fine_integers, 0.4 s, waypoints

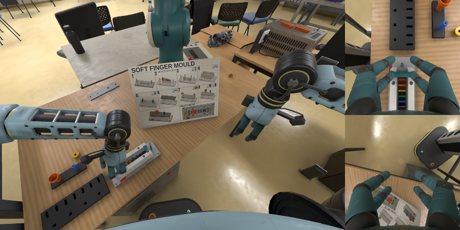R 328 -288 208, 0 0 -100, -72 69 0, 48, tips 19 -32 131, 19 32 131, -19 32 131, -19 -32 131. L 296 195 84, -22 38 -90, 86 50 0, 28, tips 19 22 131, 19 -22 131, -19 -23 131, -19 23 131. Base. Camera 127 -11 590, 60 -8 -79, -13 -99 0
32831,-28752,20758,-12316,28865,-13,4791,1857,-3220,13127,1857,3190,13093,-1857,3191,13093,-1857,-3186,13094,29609,19458,8390,-13598,-23733,-3173,2814,1861,2229,13137,1857,-2205,13111,-1857,-2286,13145,-1857,2312,13134,0,0,0

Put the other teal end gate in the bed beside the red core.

32836,-28759,20754,-12315,28864,-5,4820,1857,-3168,13084,1857,3222,13097,-1857,3223,13097,-1857,-3220,13098,29598,19419,7752,-13600,-23737,-3172,2834,1860,2216,13054,1857,-2253,13050,-1857,-671,12629,-1857,711,12631,1,1,-1
